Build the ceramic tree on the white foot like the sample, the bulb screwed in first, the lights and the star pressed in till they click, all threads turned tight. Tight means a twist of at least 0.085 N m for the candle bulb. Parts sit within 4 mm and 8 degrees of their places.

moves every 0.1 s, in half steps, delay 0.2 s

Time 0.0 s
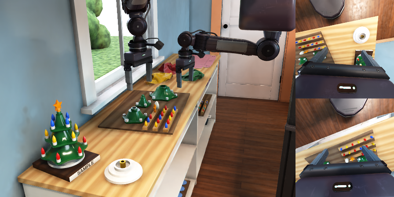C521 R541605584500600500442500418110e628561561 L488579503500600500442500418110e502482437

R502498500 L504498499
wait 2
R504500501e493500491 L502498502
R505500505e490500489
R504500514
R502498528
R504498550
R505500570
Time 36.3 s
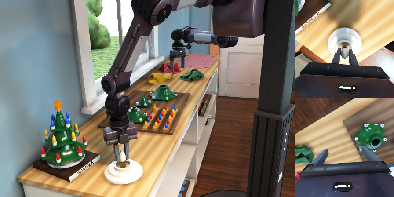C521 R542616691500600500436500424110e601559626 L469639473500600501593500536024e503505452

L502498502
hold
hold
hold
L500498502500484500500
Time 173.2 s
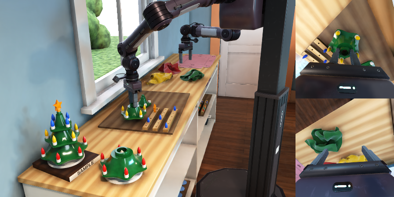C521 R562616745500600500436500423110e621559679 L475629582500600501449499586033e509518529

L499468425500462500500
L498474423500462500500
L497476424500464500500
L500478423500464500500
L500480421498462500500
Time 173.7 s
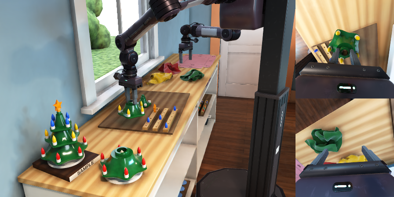C521 R562616745500600500436500423110e621559679 L474620562500600501422499562033e515508515

L500482419498462500500
L498484421500464500500
L498486421500464500500
L498484419500462500500
L498484419500462500500
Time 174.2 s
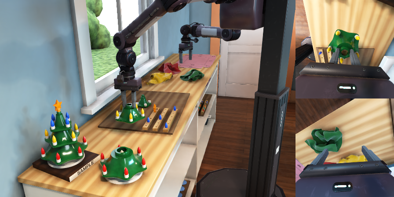C521 R562616745500600500436500423110e621559679 L473615538500600501404500527033e523498505

L498486419498462500500
L500488421498464500500
L500488419500464500500
L498488421500462500500
L498488419498462500500
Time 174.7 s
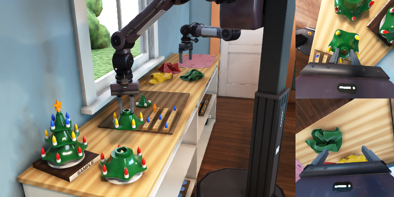C521 R562616745500600500436500423110e621559679 L472613518500600500400500494033e527494502

L500488421498464500500e507504493
L500488419500464502500
L498488421500462502500
L500492419498462500500
L497496426498466500500
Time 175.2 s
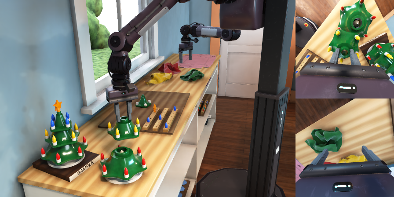C521 R562616745500600500436500423110e621559679 L471611493499600501410500456033e530492500

L500498431500468500500
L500502445500472500500
L502508461498480500500
L503510481498490500500
L503508495
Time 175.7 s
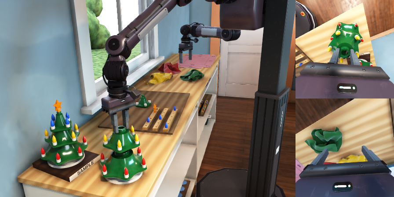C521 R562616745500600500436500423110e621559680 L470612475500600500428500431033e526497502

L504504499
hold
hold
hold
hold
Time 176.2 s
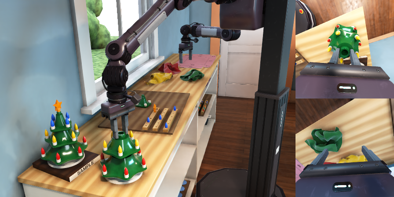C521 R562616745500600500436500423110e621559680 L470615473500600500430500429033e525498503

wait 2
L505496503
L505498503
L502502502
L502508502
L504510501
L504510501
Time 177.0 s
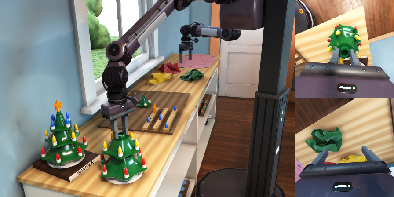C521 R562616745500600500436500423110e621559680 L469616473500600500430500429033e525499503

L504508501
L504504499
hold
L504498501
hold
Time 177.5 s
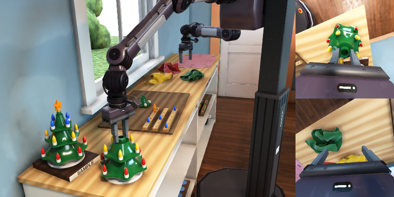C521 R562616745500600500436500423110e621559680 L470619473500600500430500429033e524501504

hold
L502496500
hold
hold
hold
L504498501500500500518
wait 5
L502492500500500502473
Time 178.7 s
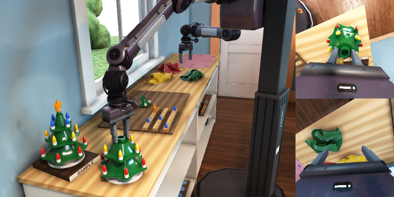C521 R562616745500600500436500423110e621559680 L470619473500600500430500429049e524501504

L502478500
L508470513
L517472544500502500500
L521482574500506500500
L526496591500506500500
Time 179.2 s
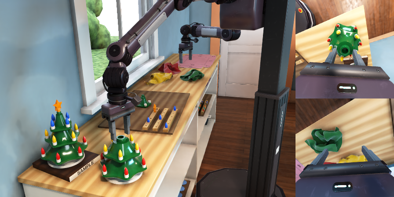C521 R562616745500600500436500423110e621559679 L470616474499600500430500429051e526498502

L527508599502506500500
L527516601502506500500
L527520599500506500500
L527520597500506500500
L527522599
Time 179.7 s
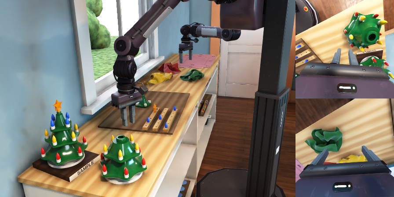C521 R562616745500600500436500423110e621559680 L476616499499600500426500433024e530492499

L527524599500504500500
L529524597500506500500
L529524597500506500500
L527526597502506500500
L527528597500506500500
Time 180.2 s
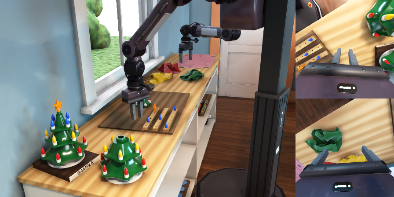C521 R562616745500600500436500423110e621559679 L483622526499600500423499437024e526496502

L527528595500506500500
L526526593500506500500
L525526583500506500500
L521526574e472536543
L517526558500504500500
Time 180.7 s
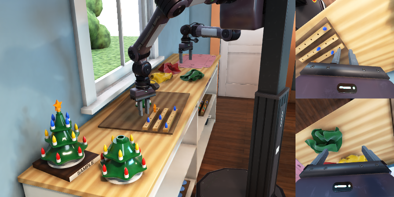C521 R562616745500600500436500423110e621559679 L490631556500600500419500442024e517509512

L511522545
L510520529500502500500
L506516513
L505512503
hold
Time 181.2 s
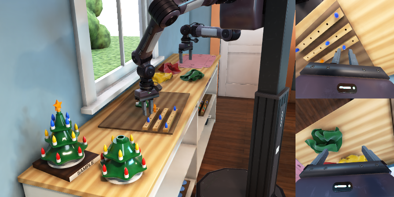C521 R562616745500600500436500423110e621559679 L493638569500600500417500444024e513515520

hold
hold
L502504500
L502512498
L504524497
L502530498500500500476
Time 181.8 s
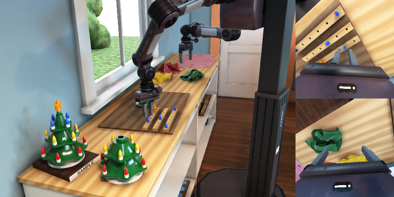C521 R562616745500600500436500423110e621559679 L493640569500600500417500444024e513516520

L502526500
L502516500
L502508500
hold
hold
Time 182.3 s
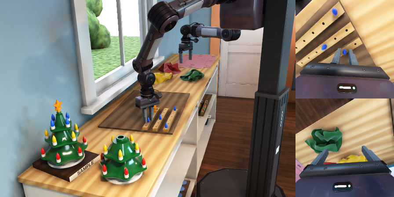C521 R562616745500600500436500423110e621559679 L493647568500600500417500444018e513520523

hold
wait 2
L504484499
L503468504
L500460524500502502500
L501458548500504500500
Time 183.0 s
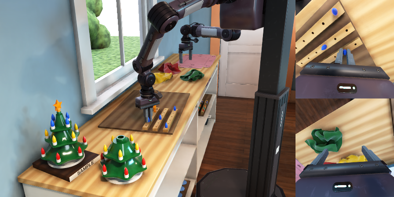C521 R562616745500600500436500423110e621559679 L493646568500600500417500444012e513519522

L501464573500506500500
L497474589500506500500
L498480595498506500500e474520567
L498482593498504500500
L498484593500506500500
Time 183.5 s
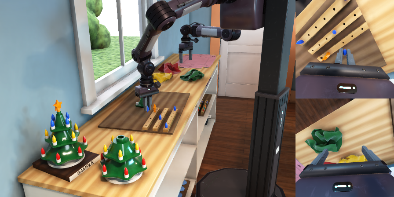C521 R562616745500600500436500423110e621559679 L493637583500600501415500448012e510520527

L498486593500506500500
L499490589500506500500
L498492581
L499498571500504502500
L501504559
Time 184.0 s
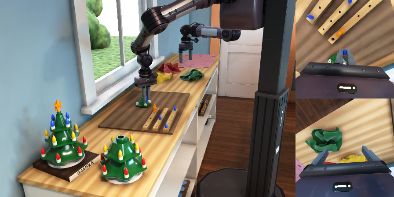C521 R562616745500600500436500423110e621560679 L491633609500600500412500452012e505525547

L502512538500502500500
L499518520500502500500
L501518508
L502514502
hold
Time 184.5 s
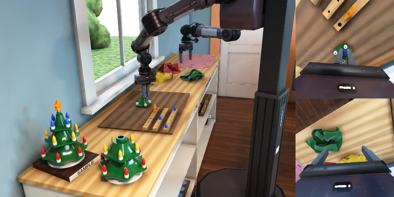C521 R562616745500600500436500423110e621560679 L490636624500600500411500454012e506529561

hold
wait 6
L502500498
hold
L502498498
hold
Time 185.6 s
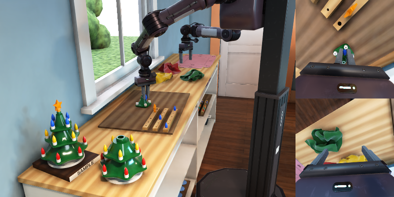C521 R562616745500600500436500423110e621560679 L490638624500600500411500455012e506530561

L502498498
hold
L500506498
L496512499
L498516498
L500518498
L500516498
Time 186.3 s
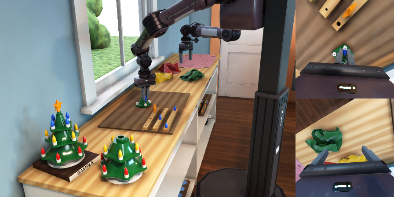C521 R562616745500600500436500423110e621560679 L490639623500600500411500455012e507531562

L500510500
L502508500
L504508497
L502506498
hold
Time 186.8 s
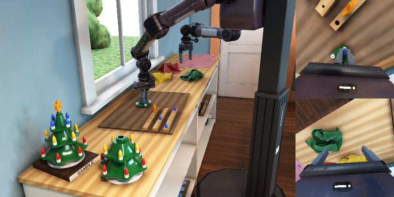C521 R562616745500600500436500423110e621560679 L489643624500600500411500455012e508533564

hold
L502512498
L502520498e507508517
L502518498e504504516
L502512498
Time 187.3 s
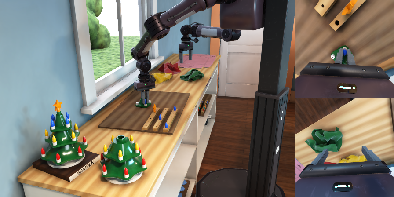C521 R562616745500600500436500423110e621560679 L489645624500600500411500455012e508533565

L502506498
L502498498502500500512
L502496498
L504494497500500500500
hold
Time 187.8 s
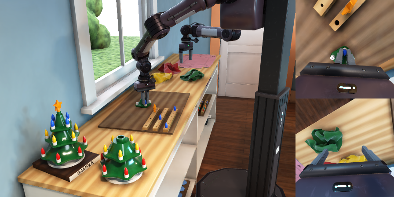C521 R562616745500600500436500423110e621560679 L489645624500600500411500455012e508533565

hold
hold
L500498500
hold
hold
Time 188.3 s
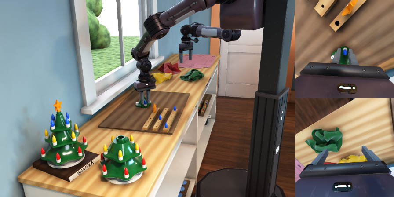C521 R562616745500600500436500423110e621560679 L490645623500600500411500455024e508533564

hold
L504482497
L506468497
L517456489
L535454478
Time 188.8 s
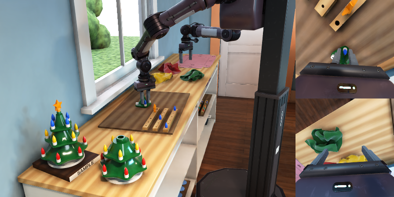C521 R562616745500600500436500423110e621560679 L490643623500600500411500455024e507532564

L560466467
L580482455
L588494450e503494455
L586500451
L580502455
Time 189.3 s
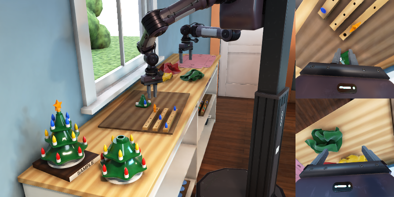C521 R562616745500600500436500423110e621560679 L502634617499600500411500455024e506528551

L577504458
L566506466
L554510470
L541516476
L528520484
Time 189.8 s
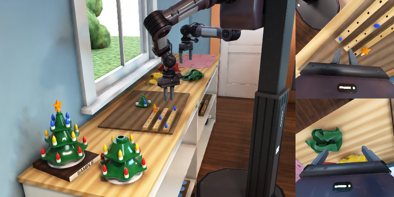C521 R562616745500600500436500423110e621559679 L525635604499600500411500455024e509529540

L515518494
L506512497
L502506500
hold
hold
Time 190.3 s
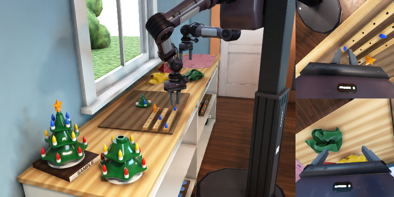C521 R562616745500600500436500423110e621559679 L529640601500600500411500455024e510531539

hold
L500504498
L500512498
L500524500
L500530500500500500476
L502526500e500508516
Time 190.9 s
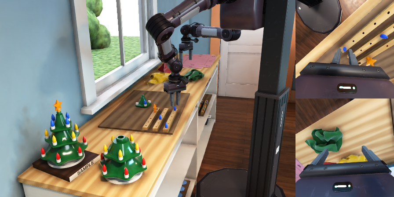C521 R562616745500600500436500423110e621559679 L529641601500600500411500455024e510531540

L502516500
L500506500
hold
hold
hold
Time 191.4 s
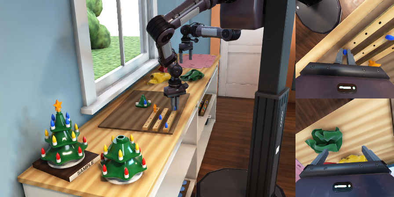C521 R562616745500600500436500423110e621559679 L529647602500600500411500455012e511533542

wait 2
L502486498
L498470502
L479460519
L457458537
L441462553
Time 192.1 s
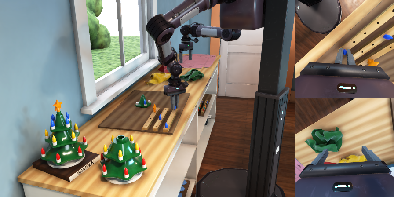C521 R562616745500600500436500423110e621559679 L528643602500600500411500455012e510531541

L431470563
L425476566e485492561
L425480566
L427482566
L427484564500500500500
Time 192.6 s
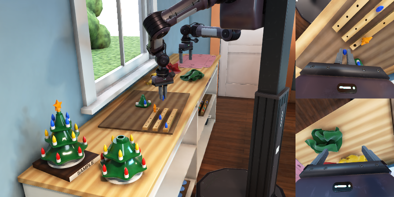C521 R562616745500600500436500423110e621559679 L512635616500600500411500455012e507529551

L428488561
L432494559
L441500553
L452510544
L469522525
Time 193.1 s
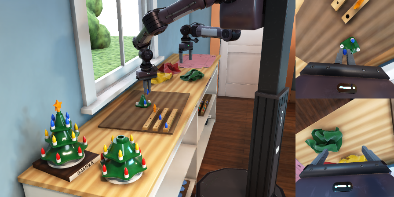C521 R562616745500600500436500423110e621560679 L491632634501600500411500455012e507529570

L485526510
L494522503
L500514498
L504506497
L504502497
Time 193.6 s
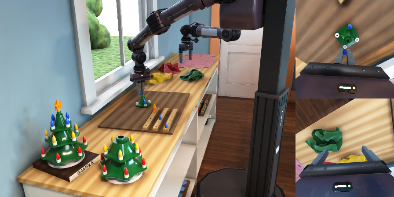C521 R562616745500600500436500423110e621560679 L483638641500600500411500455012e511531583

L502498498
hold
hold
hold
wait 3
L501504496
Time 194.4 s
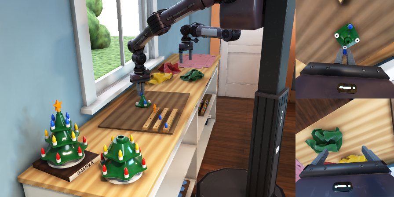C521 R562616745500600500436500423110e621560679 L483638641500600500411500455012e511531583

L501510496
L504512497
L503510495
L503510495
L502510498
L502508498
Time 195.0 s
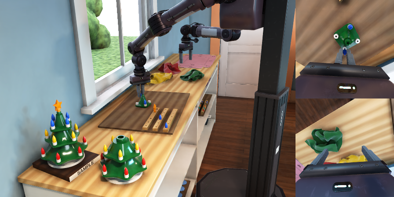C521 R562616745500600500436500423110e621560679 L483641641500600500411500455012e512533584

L504508497
hold
hold
hold
L504512497
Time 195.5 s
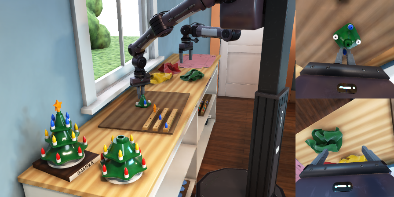C521 R562616745500600500436500423110e621560679 L483643641500600500411500455012e514534586

L502520498
L502518498
hold
L503506495
L503498495500500500512
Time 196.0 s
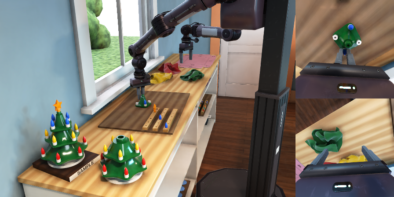C521 R563616745500600500436500423110e621559679 L483645641500600500411500455012e515534589

L504496497
L504494497
hold
hold
hold
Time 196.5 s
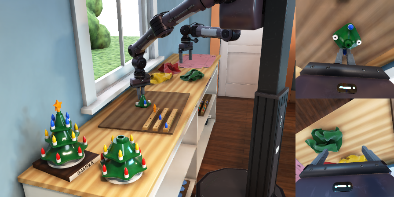C521 R562616745500600500436500423110e621560679 L483645641500600500411500455019e515534587

hold
hold
hold
hold
hold
hold
